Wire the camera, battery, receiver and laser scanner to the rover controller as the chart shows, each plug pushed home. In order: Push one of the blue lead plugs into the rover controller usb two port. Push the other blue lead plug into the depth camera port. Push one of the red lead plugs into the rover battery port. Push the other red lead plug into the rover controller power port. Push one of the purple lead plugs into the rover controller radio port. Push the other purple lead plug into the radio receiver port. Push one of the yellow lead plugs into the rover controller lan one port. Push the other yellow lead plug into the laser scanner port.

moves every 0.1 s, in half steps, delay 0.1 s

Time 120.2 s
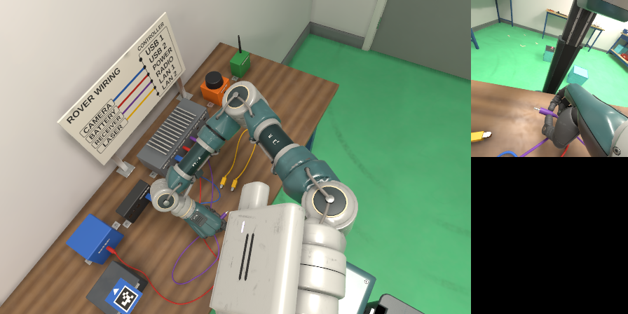C562 R464731319525594525569500428001t517534606i519556607m507545563r490543556l478542551e490657370

R482390546501484499500t502511494i502490494e513434507
R483392550503482500500t502512494i502489494e511424502
R483398556503478503500t502514493i503488493e511398494
R486404561504474504500t502515492i503486492e514384485
R490408570507470507500t502513493i503488493e522392482
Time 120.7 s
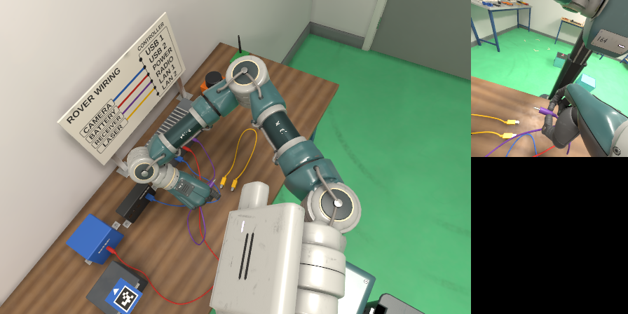C562 R459702334520594529580502440000t518535606i519556607m507545563r490543556l478542551e494636371

R493412578510464510500t502514492i503487492e535412486
R496418586512460511500t502515491i503486491e545424487
R497424591512458514500e555440494
R499428595513456515500t502515492e565448495
R503432596513456515500e572466502
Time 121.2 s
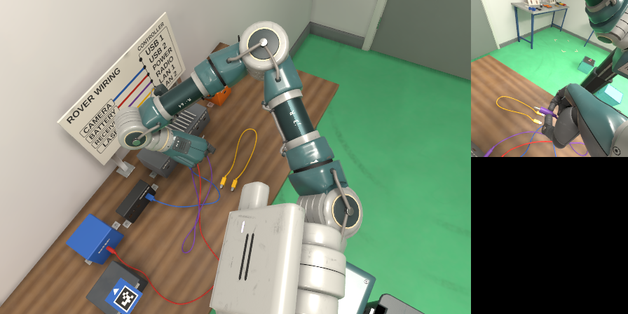C562 R456679356499592539594514470000t518535606i519556607m507545563r490543556l478542551e504613367

R515442596510458515500e582490511
R527456597509462514500
R541472596507466512500
R551484595506470511500
R563496594503474511500
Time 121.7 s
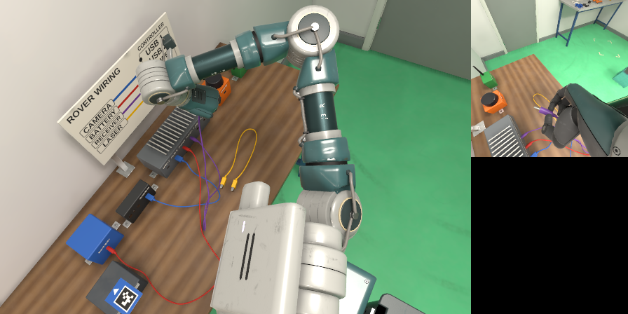C562 R460665383473588540596527506000t518535606i519556607m507545563r490543556l478542551e528611371

R573504595502478510500
R580510596502478510500
R580512594502478510500
R574510588500480508500
R565508577502484507500
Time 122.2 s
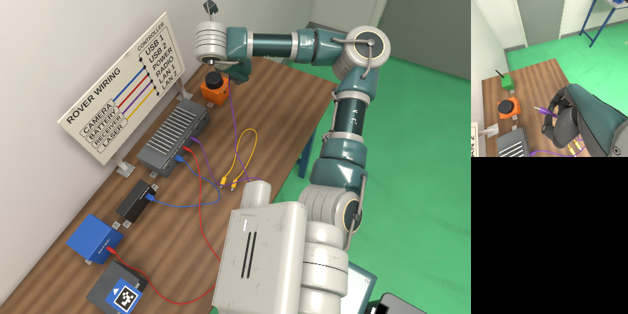C562 R479666409457584531589536527000t518535606i519556607m507545563r490543556l478542551e556630373

R550508558502488504500
R532506539503492503500
R516500518t501513493i502488492
Rt501508495i502492495m500500499
R501498499t500506497i500494497
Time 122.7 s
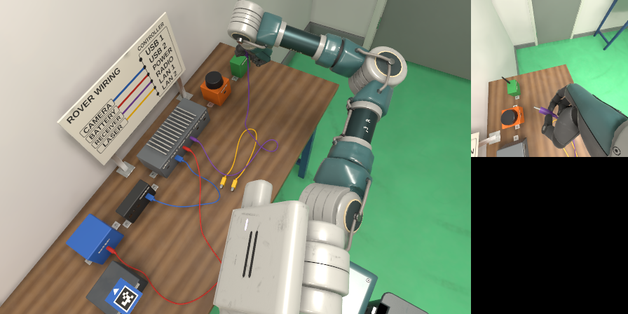C562 R490668422451583526585539536000t518535606i519556607m507545563r490543556l478542551e565641371

Rt501506497
hold
Rm500500501
hold
hold
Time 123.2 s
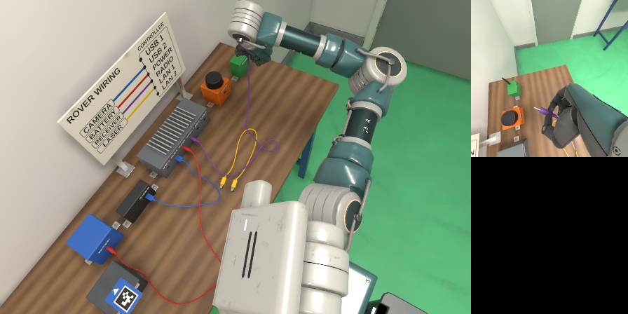C562 R490668423451583527585539536001t518535606i519556608m507545562r490543556l478542551e565641371

hold
B500497500
B500492500
B500485500
B500477500
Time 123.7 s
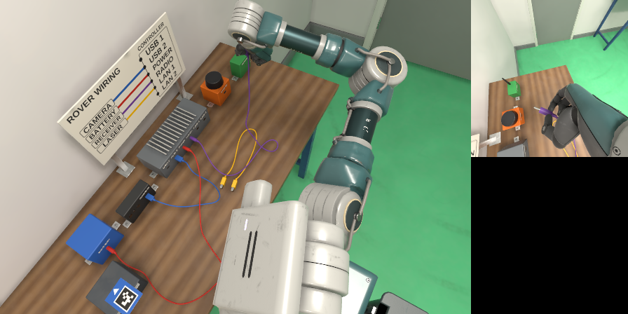C562 R491668423451583527585539536001t518535606i519556608m507545563r490543556l478542551e566641372

B500470500
B500465500
B499461500
R500498494 B499458500
B500455501
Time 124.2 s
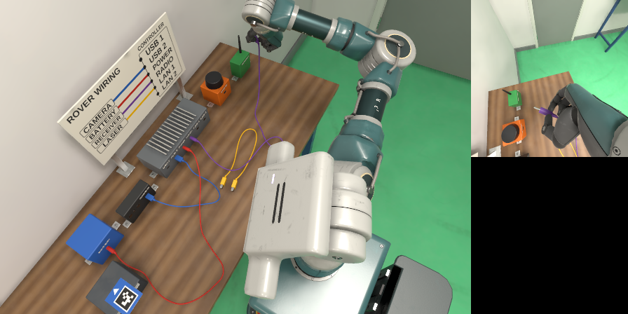C562 R498668436451583527585539536001t518535606i519556608m507545563r490543556l478542551e575641386

B500454501
B499454500
B499455500
B500457500
B500461500
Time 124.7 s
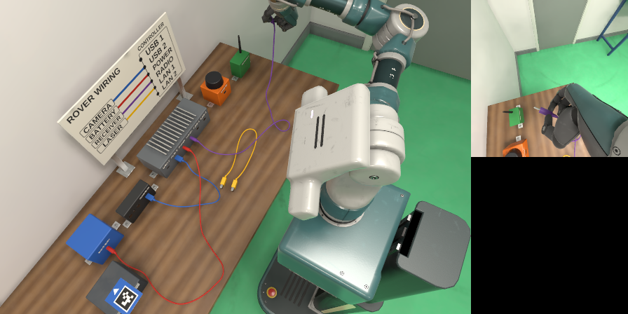C562 R511668456451583527585539536001t518535606i519556608m507545563r490543556l478542551e587641406

B499465500
B499470500
B500476500
B500484500
B500491500
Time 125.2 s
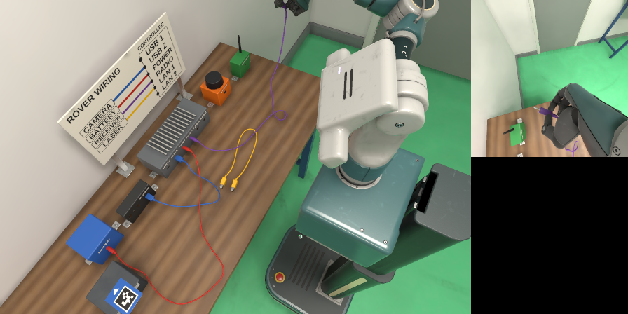C562 R522668473451583527585539536001t518535606i519556608m507545563r490543556l478542551e597641422

hold
hold
hold
hold
hold
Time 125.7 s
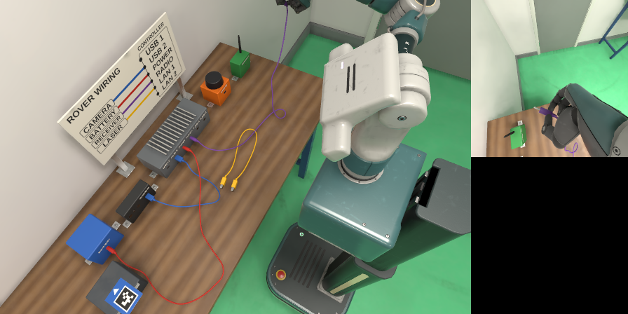C562 R523668475451583527585539536001t518535606i519556608m507545563r490543556l478542551e598641423

R508520491500496500500
R514544483499490499500
R522572474497484497500
R527592468497478497500
R534606463496476499500e557564463
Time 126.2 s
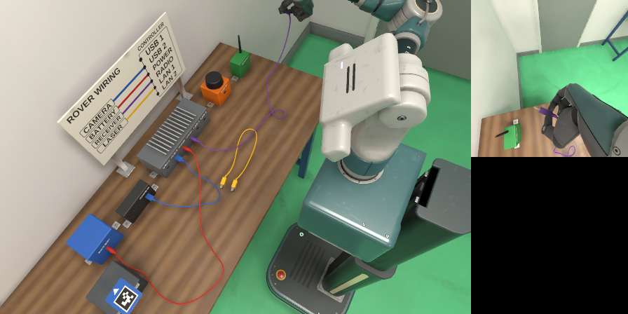C562 R525677472450584523583538541001t518535606i519556608m507545563r490543556l478542551e603648422

R534610463496476499500e557556457
R531610464497476497500e552548456
R523608467497474497500
R499598480497474497500t501508496i502492495e515498487
R470584494498476496500t501509495i502490494e486460517
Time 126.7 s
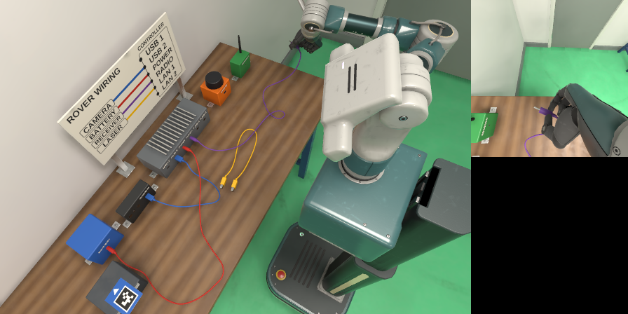C562 R534706463448585508572539558001t518535606i519556608m507545563r490543556l478542551e616662411

R435568511497476494500t501511494i502489493e445442550
R409556524497476494500t501513493i502488492
R398548530497476497500t501514492i501486491
R403544527499478499500t502515492i499486491e397472552
R429542521500484497500t503515492e416488537
